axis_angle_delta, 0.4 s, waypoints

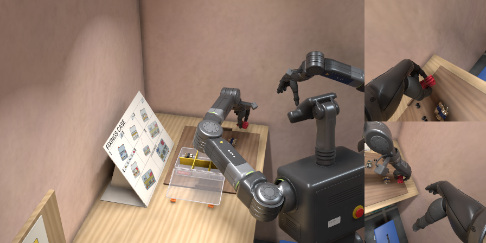R 501 -182 275, 0 0 -100, 100 0 0, 96, tips 15 -12 123, 21 106 124, 4 106 125, -13 107 122, -28 104 102. L 645 -66 94, 2 -3 -100, -51 86 -4, 17, tips 15 -24 124, 15 -68 126, 7 -44 63, -10 -42 56, -22 -42 51. Camera -765 920 1221, 75 -36 -55, -44 -90 -1

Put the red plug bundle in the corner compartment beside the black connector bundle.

right position: 0.0 0.0 0.0; rotation: -0.99 -0.08 -0.07 0.1
left position: -0.4 1.4 0.3; rotation: 0.02 0.04 1.00 3.0; gripper: 0.2; thumb: 0.1 -1.1 -0.3; index: 0.1 1.1 -0.3; middle: 0.0 -0.1 -0.1; ring: 0.0 -0.1 -0.1; little: 0.0 0.0 0.0
